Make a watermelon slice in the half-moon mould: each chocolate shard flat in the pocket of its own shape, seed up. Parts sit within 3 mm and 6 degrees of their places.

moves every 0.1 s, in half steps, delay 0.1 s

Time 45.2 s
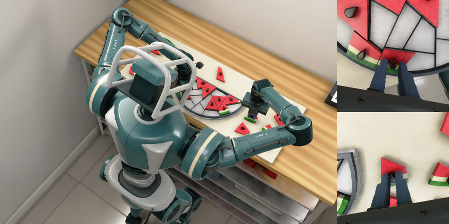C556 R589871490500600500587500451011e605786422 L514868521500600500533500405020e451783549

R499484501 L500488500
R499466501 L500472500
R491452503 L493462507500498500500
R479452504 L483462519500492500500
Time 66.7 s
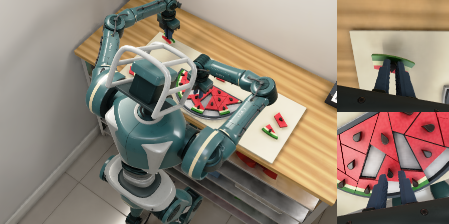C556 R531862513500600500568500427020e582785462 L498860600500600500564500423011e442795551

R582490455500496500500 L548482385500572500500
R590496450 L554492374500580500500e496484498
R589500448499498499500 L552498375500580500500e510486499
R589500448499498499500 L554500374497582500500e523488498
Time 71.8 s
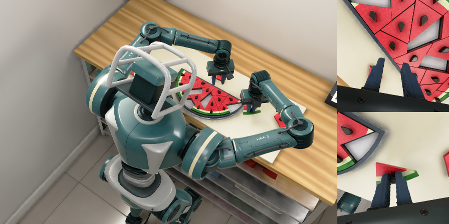C556 R583858492500600499599500517011e605785422 L554859531500600499401500487030e480794539

R445516550501438501500 L524528585503484500500
R465512530501460499500 L516520554503490500500
R483506514501480499500 L509510524
L504504507501498499500
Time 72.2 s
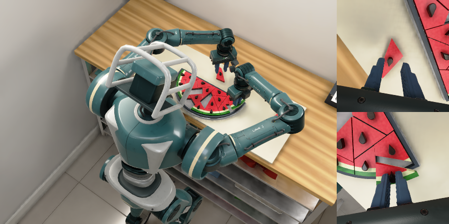C556 R572862502500600500581500559011e601787435 L559863550500600499403499476030e485799535

hold
L500502500
hold
hold
R500510500 L500512500
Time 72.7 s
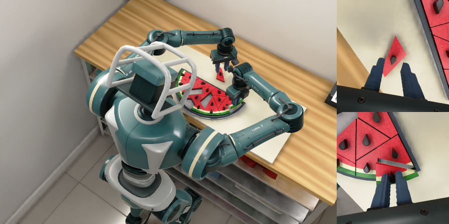C556 R571862503500600500579500561011e601787436 L559864551500600500403500475030e486800535

R499520501 L499522499500502500500
R499526501 L499528499
R500526500 L500524500
R500520500 L500518500
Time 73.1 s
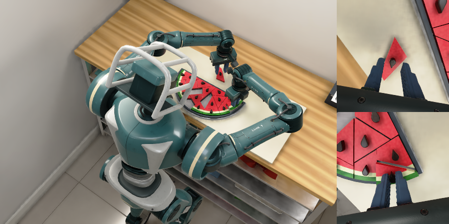C556 R570865503500600500579500561011e600789437 L559868550500600500403500476030e486802535

R500514500 L500512500
hold
L500502500
R500500500
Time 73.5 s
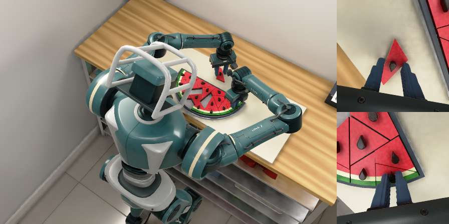C556 R571868503500600500579500561011e600791438 L559871550500600500403500476030e486803534

hold
R500500500500500500510 L500500500500500500478
R500500500500500500509
hold
hold
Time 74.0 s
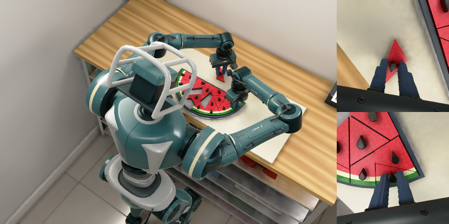C556 R571868503500600500579500561020e600791438 L559871550500600500403500476015e486803534

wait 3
R500498500 L500498500
R500494500 L500492500
R500482500 L500470500
R504472499 L499450499
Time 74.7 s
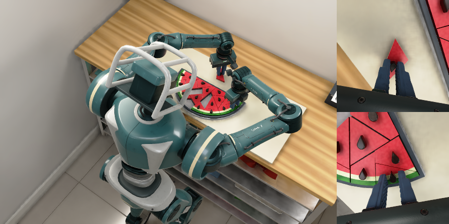C556 R571868503500600500579500561020e600790437 L559870550500600500403500476011e486803534

R517466495e502494493 L493444487500506500500e486462511
R540470487500502500510e511486468 L484450469500514500500
R581478472e518488444 L467464437500528500500
R617486460500504500500e523496426 L454478408500542500500
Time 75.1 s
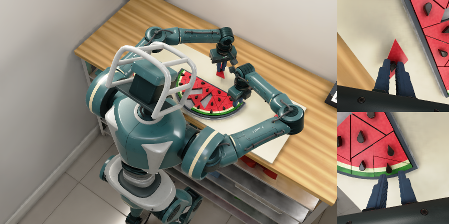C556 R574862502500600500579500561021e602788434 L557860548500600500402500480011e483796537

R640496452500506500500e522508424 L445492390500550500500
R641506451500506500500e516510435 L445504390499550501500
R635516454 L444518395499548501500
R617520460500504500500 L453524410499542501500
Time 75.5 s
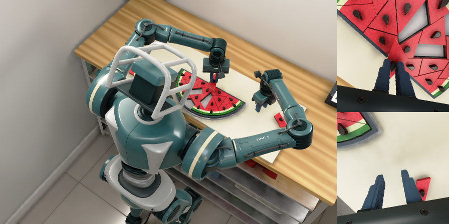C556 R601860493500600500581500558030e606789419 L547857527501600501401501512011e474792542

R581520472 L466522436499530501500
R546512484 L481516463499518501500
R517506495
L497502497
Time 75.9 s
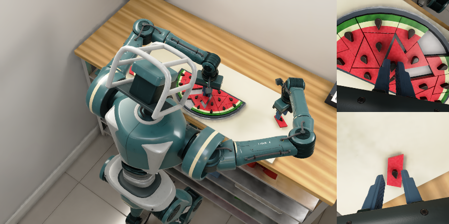C556 R619864487499600500582501557030e607792414 L540861513500600500406500534011e472793543

hold
L500500500
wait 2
R499510501 L501510499
R497520503 L503520497500502500500
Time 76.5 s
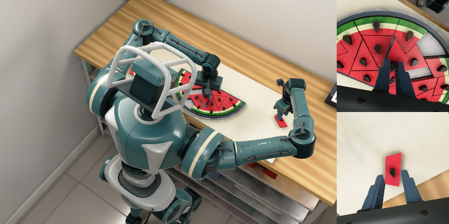C556 R620864487500600500582500557030e607792414 L540862513500600500406500535011e472794543

R499528501 L503526497e506504497
R500526500 L501526499e506506497
R500518500 L500520500
R500510500 L499514499
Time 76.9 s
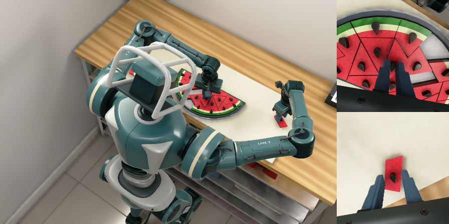C556 R619869487500600500582500557030e607794415 L541866512500600500407500536011e473795543

R500506500 L500506500
hold
hold
hold
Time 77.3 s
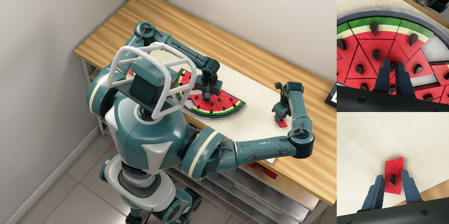C556 R619870487500600500582500557030e607795415 L541868512500600500407500536011e473796543

R500500500500500500478 L500502500500500500509
hold
hold
hold
hold
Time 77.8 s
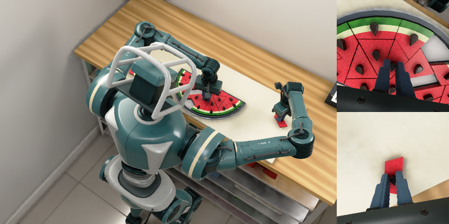C556 R619870487500600500582500557012e607795415 L541868512500600500407500536011e473796543

hold
hold
hold
R500498500 L500498500
R500496500 L500496500
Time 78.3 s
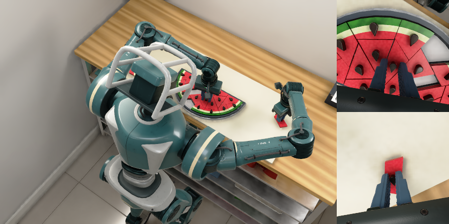C556 R619870487500600500582500557011e607795415 L541868512500600500407500536020e473797543

R500484500 L500486500
R500466500 L500472500
R493452504500498500500 L493462504500494500500
R479452509500492500500 L480462511500486500500
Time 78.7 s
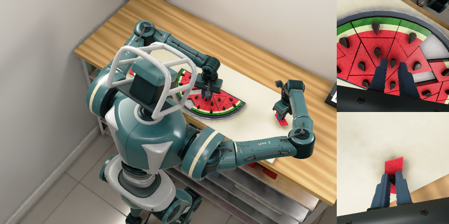C556 R619866487500600500582500557011e607793415 L541864512500600500407500536020e473795543

R449460521500478500500 L456470526500468500510
R414472538500464500500e494476528 L424480542500444500500
R389484548499454499500 L398488556499428501500
R380494551499450499500 L391496560499422501500e382486527
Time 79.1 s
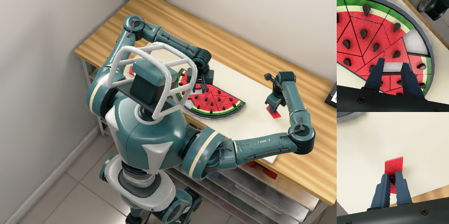C556 R607858492500600500570500571011e606789417 L529859519501600500400501507030e463791547

R379500550500448500500 L391500560500420503500
R379500550501448501500 L391500560500420503500
R379500550501450501500 L390500561500420503500
R377500551499448501500 L390502561499420501500
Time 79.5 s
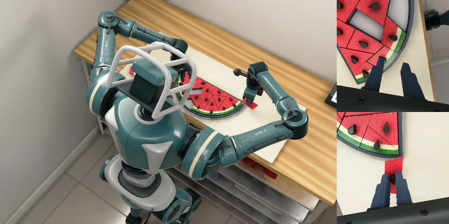C556 R581858503501600500540500592011e603787430 L506858531500600500412500452030e437790551

R377500551500448500500e457494585 L393502561500420500500e376504477
R379500550500450500500 L393500561501420501500
R377500551501448501500 L391502563500420503500
R380504551500450503500 L393506561499422501500
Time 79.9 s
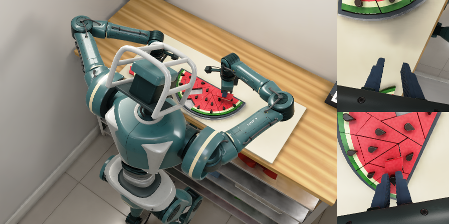C556 R555858513501600500504500600011e594787447 L483858544501600500454501411030e411791546

R386510548500452500500 L398516558499424501500
R391516546500454500500 L404524556500428503500
R414516535501464501500 L424526542500444503500
R449512521501478501500 L453518526500466500500
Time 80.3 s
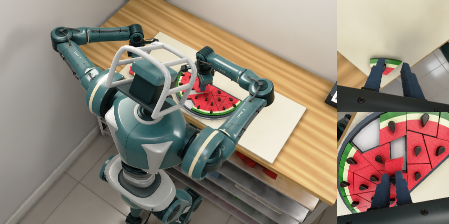C556 R532861523501600499470501595011e581790464 L462862556500600500505500400030e391796536

R479506509501490501500 L479510512500484500500
R493502504
hold
R500500500
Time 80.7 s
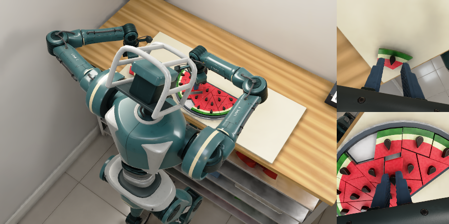C556 R527862524500600500463500593011e575792468 L457864558500600500517500401030e387798532

hold
R501506499 L500506500
R500514497 L500518500
R497522497 L497526500500502500500
R497526497 L497528500
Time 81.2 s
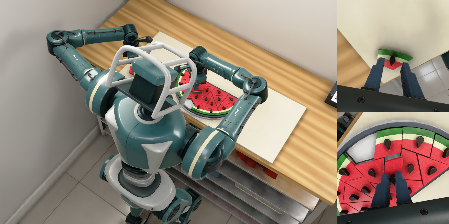C556 R527863524500600500463500593011e576792468 L457866558500600500516500401030e387798532

R499524499 L500522500
R500518500 L500516500
R501510501 L500508500
R500504500
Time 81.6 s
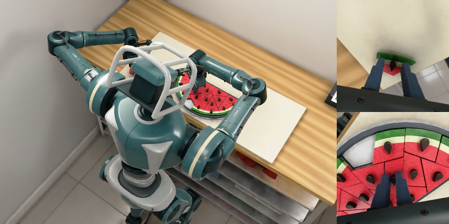C556 R527868524500600500463500593011e575795469 L457870558500600500515500401030e388799533

hold
hold
R500502500500500500509 L500500500500500500478
hold
hold
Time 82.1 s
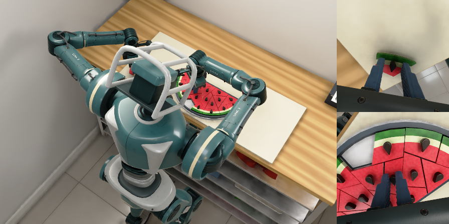C556 R527868524500600500463500593012e575795469 L457871558500600500515500401028e388799533

hold
hold
hold
R500498500 L500498500
R500496500 L500496500
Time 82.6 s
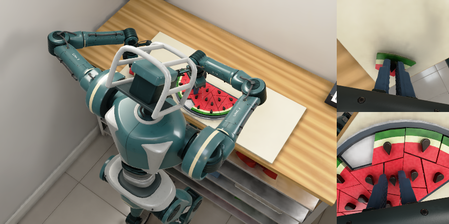C556 R527868524500600500463500593020e575795469 L457871558500600500515500401011e388799533

R500486500 L500482500
R500470500e502474496 L500460500
R506458494e506466492 L507446496500508500500
R517454483e519470482 L517446486500520500500
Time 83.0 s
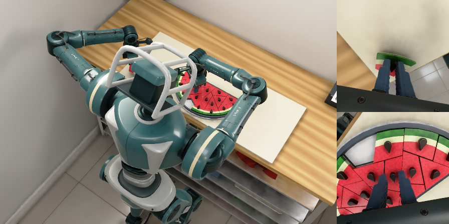C556 R527864524500600500463500593020e575793469 L457865558500600500515500401011e387798532

R538456461500500500540 L539458468501546501500
R562462435500500500540 L566470448503580500500e545474532
R581468417500500500540 L586484431500604500500
R588476410500500500536 L591492427500612500500
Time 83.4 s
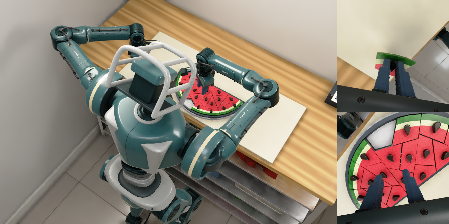C556 R536856514500600500463500593039e584787461 L467857550500600501473501404011e391795536

R588480407 L592500426500614500500
R590480406 L594500424499616499500
R590482406e552490381 L594500424499614499500e611482535
R593480406 L594500424499614499500e617482530
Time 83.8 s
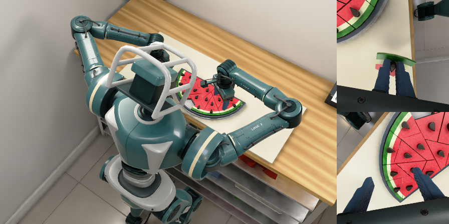C556 R555851495500600501463499593070e599784439 L487857535499600500411500455011e411791546

R590480406 L595502426500614497500e624486520
R588482407 L594506427499614499500e626496510
R587482411 L591512430499610499500e620502501
R581484417 L584522434500602497500e613510491
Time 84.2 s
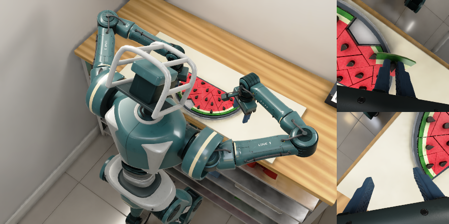C556 R574847476500600501463499593070e606784411 L507858519499600500407499536011e437788551

R562486435 L565522449500580497500
R539492460 L540518470499550499500
R519496482 L519508488499524499500
L506504497
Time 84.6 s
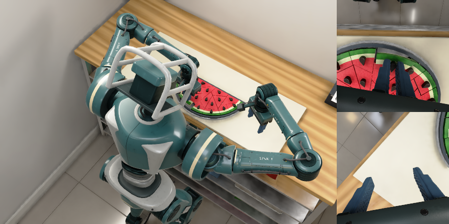C556 R585844465500600501463499593070e606788392 L519862510500600500435500576011e456791549

R501500499
hold
hold
L501510499
L504518499
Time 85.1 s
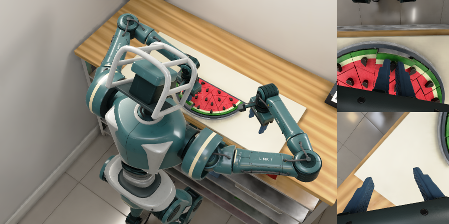C556 R585844464500600500463500593070e605788391 L519862510500600500436500577011e457791549

L504526499
L501524501
L499520501
L500514500
